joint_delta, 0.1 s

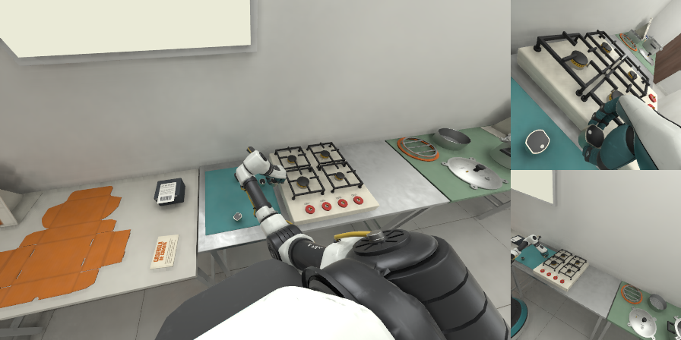R joints 22 0 74 -37 -95 87, 475 -340 98, 0 0 -100, -2 -100 0, 26, tips 15 25 124, 24 67 125, 6 67 125, -10 40 59, -21 40 53. Torso joints 460. Base. Head -26 49. Camera 62 -37 760, 59 -29 -75, -44 -90 0

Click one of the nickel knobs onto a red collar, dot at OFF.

R497559572550440464485t502522494i498489497m500490496r500501499l500500500 B500500500
